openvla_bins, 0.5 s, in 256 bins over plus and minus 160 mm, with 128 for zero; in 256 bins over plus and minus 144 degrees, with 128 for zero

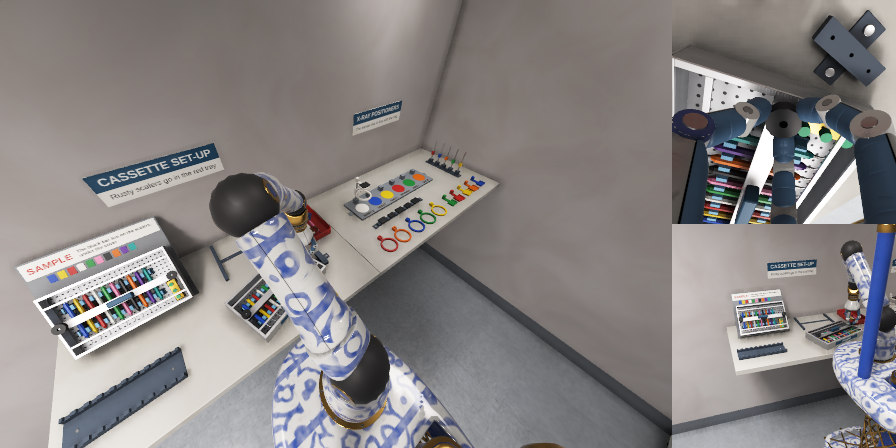R -124 113 837, 0 70 71, 71 50 -49, 23, tips 0 -19 147, 16 9 146, -17 10 147. Base. Camera 733, 0 -71 -71

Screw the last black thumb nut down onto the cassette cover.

128 128 128 128 95 95 65 128 120 129 135 133 129 121 133 129 128 128 128
